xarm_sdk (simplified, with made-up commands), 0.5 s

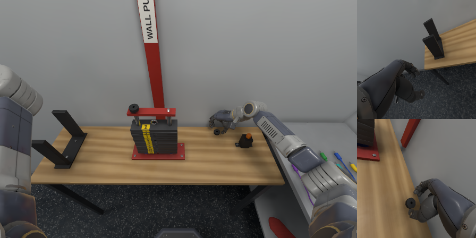R 607 -204 801, 0 0 -100, 71 70 0, 46, tips 15 17 124, 23 78 125, 7 78 125, -10 40 66, -22 39 60. L 207 548 977, 1 1 -100, -89 -45 -1, 45, tips 15 -17 125, 23 -77 126, 6 -77 125, -10 -40 66, -21 -39 60. Base. Head 0 48. Camera 113 1 1421, 67 0 -74, 0 -100 0
right.set_servo_cartesian([606.6, -204.4, 800.9, 179.9, -0.3, 134.6])
right.set_gripper_position(406)
right.move_thumb(15.1, 16.7, 123.9)
right.move_index(23.5, 77.6, 125.2)
right.move_middle(6.6, 77.5, 125.3)
right.move_ring(-10.0, 40.2, 66.1)
right.move_little(-21.6, 39.3, 59.6)
left.set_servo_cartesian([207.0, 547.6, 976.7, -179.3, 0.6, -63.2])
left.set_gripper_position(396)
left.move_thumb(15.1, -16.8, 124.6)
left.move_index(23.2, -76.5, 125.7)
left.move_middle(6.3, -76.6, 125.1)
left.move_ring(-9.7, -40.4, 65.8)
left.move_little(-21.4, -39.4, 59.7)
base.move(0.0, 0.0, 0.0)
head.move(0.0, 47.7)

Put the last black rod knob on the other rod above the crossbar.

right.set_servo_cartesian([606.6, -204.4, 777.7, 179.9, -0.3, 134.6])
right.set_gripper_position(404)
right.move_thumb(15.2, 16.6, 123.9)
right.move_index(23.4, 77.7, 125.2)
right.move_middle(6.5, 77.6, 125.2)
right.move_ring(-10.1, 40.2, 65.9)
right.move_little(-21.4, 39.4, 59.7)
left.set_servo_cartesian([207.0, 547.6, 976.7, -179.4, 0.6, -63.2])
left.set_gripper_position(398)
left.move_thumb(14.9, -16.9, 124.6)
left.move_index(23.1, -76.9, 125.7)
left.move_middle(6.1, -76.5, 125.0)
left.move_ring(-9.8, -40.3, 65.5)
left.move_little(-21.2, -39.4, 59.7)
base.move(0.0, -0.1, 0.0)
head.move(0.1, 47.7)
